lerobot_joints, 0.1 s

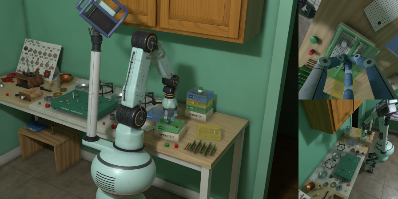R joints 8 2 135 2 35 -17, 286 -41 94, -4 0 -100, 99 13 -4, 0, tips 0 -10 146, 6 4 146, -6 4 145. Torso joints 212. Base. Camera -1469 -986 1116, 78 48 -41, 52 -85 0
{"j1.pos": 7.6, "j2.pos": 1.7, "j3.pos": 135.1, "j4.pos": 2.1, "j5.pos": 35.3, "j6.pos": -16.9, "grip.pos": 0, "thumb_x.pos": 0.0, "thumb_y.pos": -10.2, "thumb_z.pos": 146.3, "index_x.pos": 5.7, "index_y.pos": 4.4, "index_z.pos": 145.7, "middle_x.pos": -5.5, "middle_y.pos": 4.4, "middle_z.pos": 145.4, "t1.pos": 212.0, "forward.pos": 0.0, "left.pos": 0.0, "turn_left.pos": 0.0}

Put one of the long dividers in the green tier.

{"j1.pos": 7.5, "j2.pos": 3.4, "j3.pos": 135.6, "j4.pos": 2.2, "j5.pos": 33.1, "j6.pos": -17.0, "grip.pos": 3, "thumb_x.pos": 0.0, "thumb_y.pos": 5.4, "thumb_z.pos": 137.1, "index_x.pos": -11.1, "index_y.pos": -7.1, "index_z.pos": 132.9, "middle_x.pos": 10.4, "middle_y.pos": -6.9, "middle_z.pos": 133.4, "t1.pos": 212.0, "forward.pos": 0.1, "left.pos": 0.0, "turn_left.pos": 0.0}
